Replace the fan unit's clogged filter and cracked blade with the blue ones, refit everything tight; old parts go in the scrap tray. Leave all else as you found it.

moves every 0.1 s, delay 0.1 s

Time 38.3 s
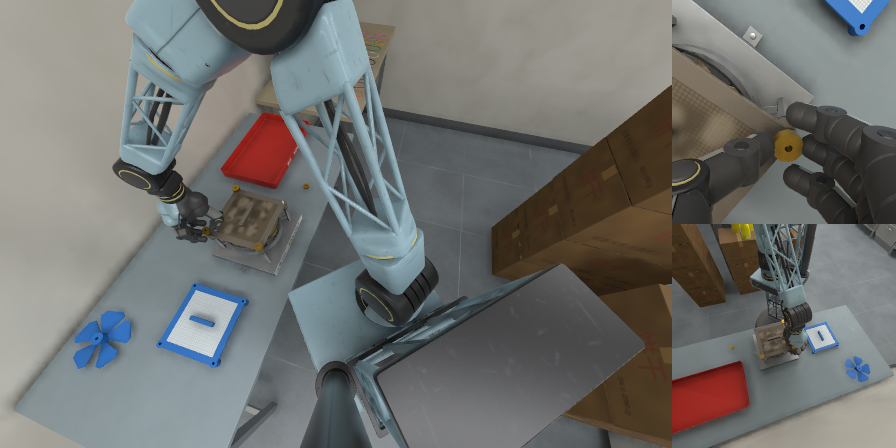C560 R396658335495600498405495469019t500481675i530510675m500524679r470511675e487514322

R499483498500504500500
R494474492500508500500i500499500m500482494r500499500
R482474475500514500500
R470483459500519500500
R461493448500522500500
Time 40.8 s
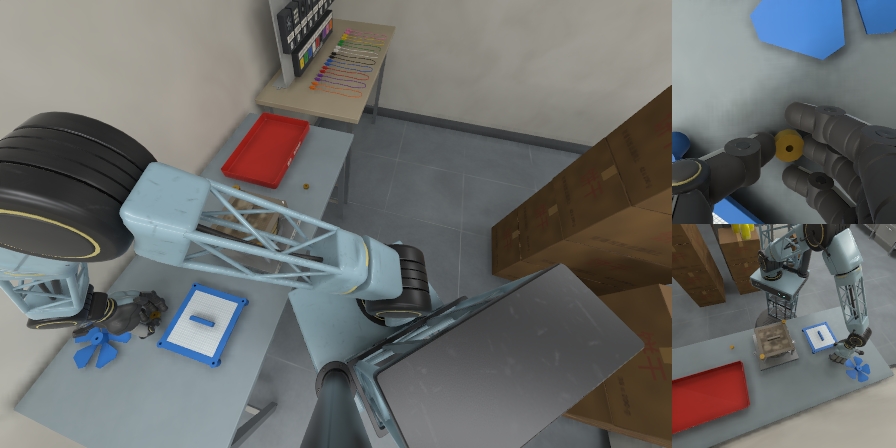C560 R351696275497600504448495585019t500482675i530509675m500525679r470510675e435546285

R500501501t500508497m500490498
R500500501500499500500t500501500m500498500
Rt500499500i500501500m500500499r500501500
Rt500499500m500500499
Rt500499499i500502500m500500499r500502500
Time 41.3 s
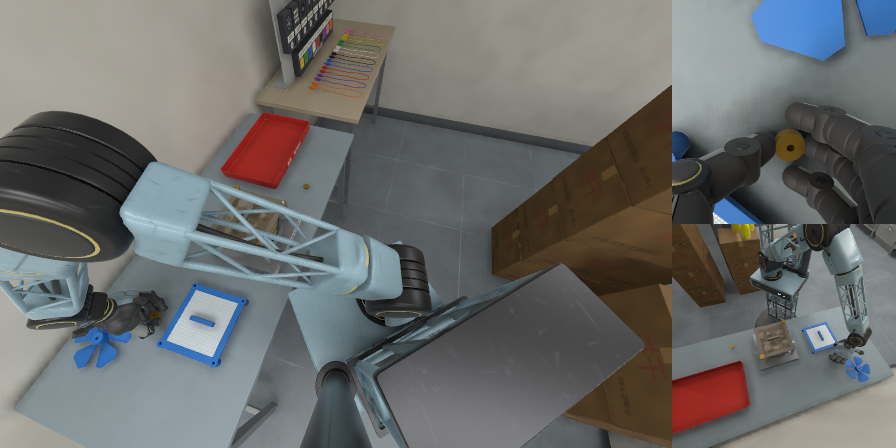C560 R351695275497600504447495585022t500481675i530509675m500527680r470510675e435545285

Rt500498500i500502500m500501500r500502500
R501500501t500495500i500505500m500503500r500505500
Rt500489500i500513501m500506499r500512501
Rt500484501i500517502m500508499r500516502
Rt500480501i500518502m500508499r500517502
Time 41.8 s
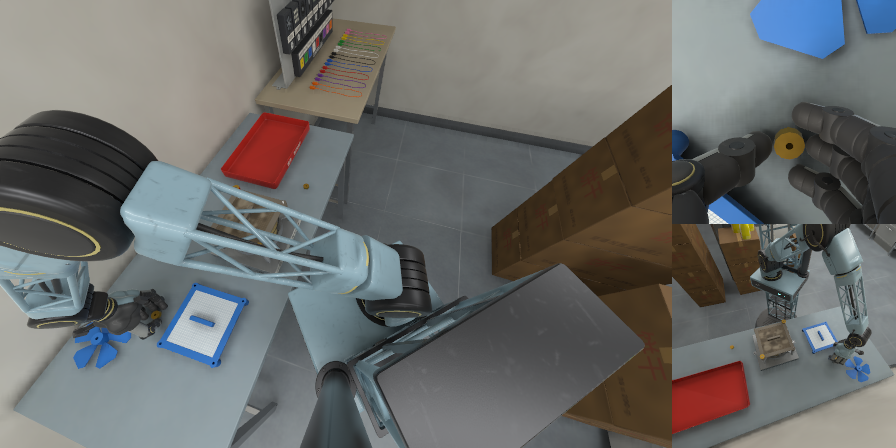C560 R352695275497600504447495585032t500476675i530518676m500531679r470518676e435545286

Rt500480501i500513502r500513502
Rt500484500i500508501m500501499r500508501
R500496500t500488500
R500482500m500498500
R500465500t500503501
